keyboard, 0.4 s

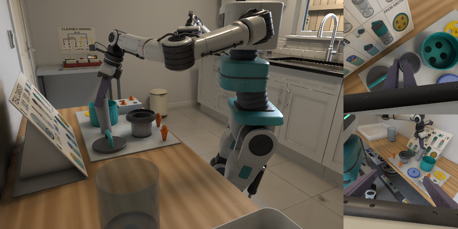R 62 94 1362, -26 48 -83, -95 4 32, 128. L -286 285 904, -38 92 0, 0 0 100, 11. Camera 429, 0 34 94, 100 -1 0

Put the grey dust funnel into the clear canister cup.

L> d13 f3 s7 i3 j6 z19
